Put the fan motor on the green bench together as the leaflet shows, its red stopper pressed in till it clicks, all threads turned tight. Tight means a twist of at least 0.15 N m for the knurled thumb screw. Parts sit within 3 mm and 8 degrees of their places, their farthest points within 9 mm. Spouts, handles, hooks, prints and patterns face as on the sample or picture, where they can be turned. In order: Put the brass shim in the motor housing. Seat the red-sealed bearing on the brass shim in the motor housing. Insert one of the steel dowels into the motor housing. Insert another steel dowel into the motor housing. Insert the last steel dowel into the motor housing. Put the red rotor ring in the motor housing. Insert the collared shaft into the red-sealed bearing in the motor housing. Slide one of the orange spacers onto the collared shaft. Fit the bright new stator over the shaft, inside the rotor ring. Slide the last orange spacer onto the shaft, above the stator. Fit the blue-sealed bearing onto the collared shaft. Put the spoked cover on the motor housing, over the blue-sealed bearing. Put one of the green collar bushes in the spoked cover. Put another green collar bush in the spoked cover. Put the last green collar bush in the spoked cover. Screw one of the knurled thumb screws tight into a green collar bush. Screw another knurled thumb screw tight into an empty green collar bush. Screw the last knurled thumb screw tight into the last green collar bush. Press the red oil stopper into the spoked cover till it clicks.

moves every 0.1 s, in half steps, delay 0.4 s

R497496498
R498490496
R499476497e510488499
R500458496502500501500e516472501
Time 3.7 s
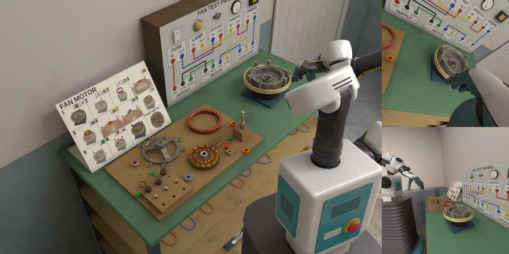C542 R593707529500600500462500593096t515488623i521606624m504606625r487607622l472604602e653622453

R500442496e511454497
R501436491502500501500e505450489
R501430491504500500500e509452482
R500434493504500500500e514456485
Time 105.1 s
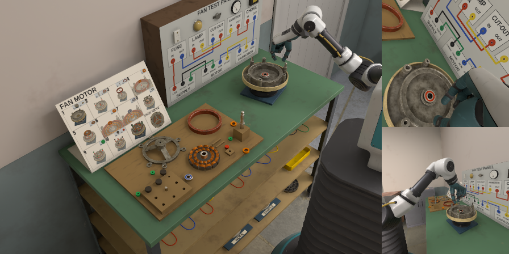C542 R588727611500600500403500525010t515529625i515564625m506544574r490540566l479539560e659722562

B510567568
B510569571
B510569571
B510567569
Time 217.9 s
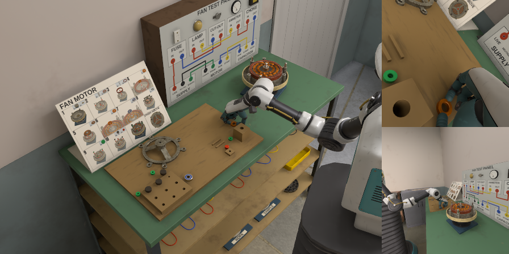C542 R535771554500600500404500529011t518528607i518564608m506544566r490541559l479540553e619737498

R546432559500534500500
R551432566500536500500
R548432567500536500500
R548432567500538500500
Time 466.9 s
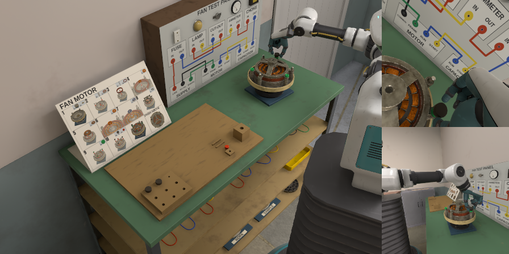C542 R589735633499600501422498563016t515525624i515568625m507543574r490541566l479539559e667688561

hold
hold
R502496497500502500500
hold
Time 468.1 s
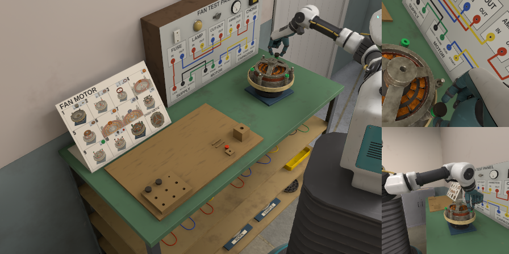C542 R590735633498600501404498529013t515527624i515567625m507543574r490541566l478539559e660694562

R505496496500560500500t501508498i502488497
R499496494497560501500t503520493i504474491m500500497r500500497l501501498
R496496495497546501500t503523491i505470488e507464500
R498496496499526502500t505526489i505468486m500500497r500500497l501501497
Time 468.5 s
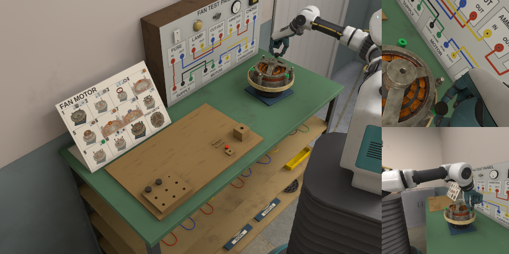C542 R590735632498600501408498539009t515530624i515566626m507543574r490541566l478539559e664690562

Rt508531486i506468485m500500497r500500497
Rt510533485i507467484m500500497l500500498
Rm500500497r500500497l500500498
Rm500500497l500500498
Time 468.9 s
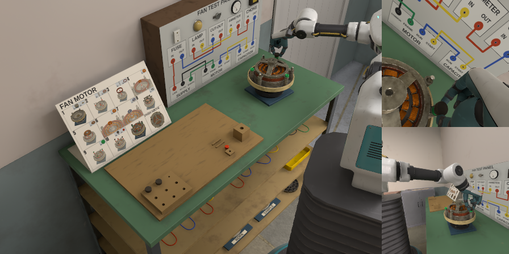C542 R590735633499600500428499569006t511532624i515563625m507543571r490541563l479540557e669678562

Rt511532485m500500497r500501497l500501498
hold
Rm500501497r500501498l500501498
hold
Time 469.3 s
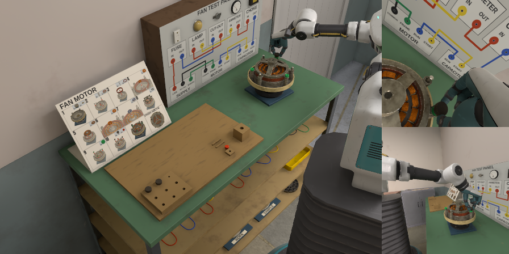C542 R590735633498600500429498570005t511532624i515562625m507543567r490541560l479540555e669676562

hold
Rt512533485i507468485r499501499l500500499
hold
hold
hold
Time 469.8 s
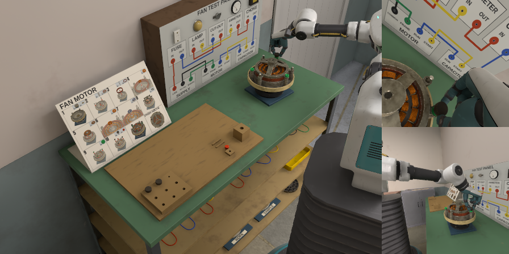C542 R590735633498600500429499570006t511532624i515562625m507544563r490542557l478541552e669676562

hold
hold
Rt513533485r500501499
hold
hold
hold
hold
Rt514533484i507469485
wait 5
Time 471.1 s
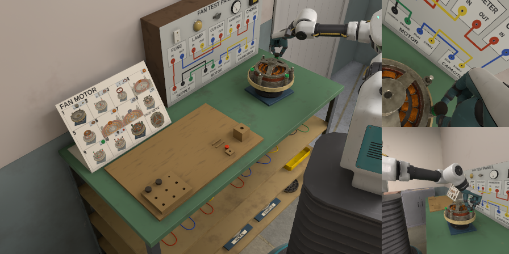C542 R590735633498600500428499570006t512532624i515562625m507544563r490543556l478541551e669676562

hold
hold
hold
Rt515533484
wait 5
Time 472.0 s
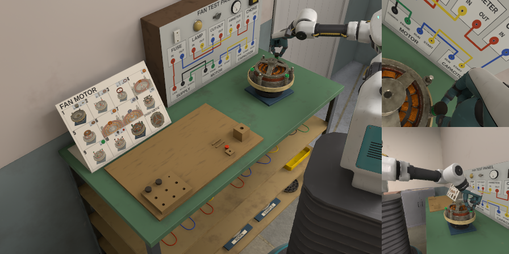C542 R590735633498600500428499570006t512532624i515562625m507544563r490543556l478541551e669676562

hold
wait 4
Rt515534484i506470486
hold
hold
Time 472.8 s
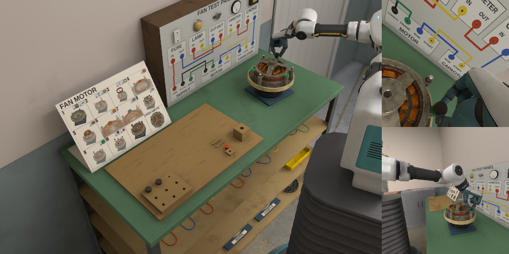C542 R590735633498600500428499570006t513532624i515562625m507544563r490543556l478541551e669676562

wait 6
Rt515534483
hold
hold
hold
hold
hold
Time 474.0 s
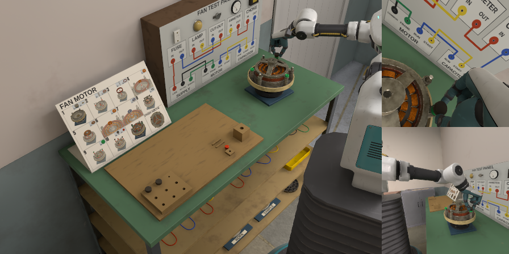C542 R590735633498600501428499570006t514532624i515562625m507544563r490543556l478541551e669676562

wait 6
Rt516534483
hold
hold
hold
hold
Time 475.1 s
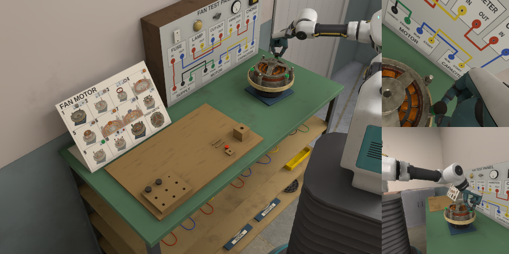C542 R590735633499600501428499570006t514532624i515562625m507544563r490543556l478541551e669676562

hold
hold
hold
hold
hold
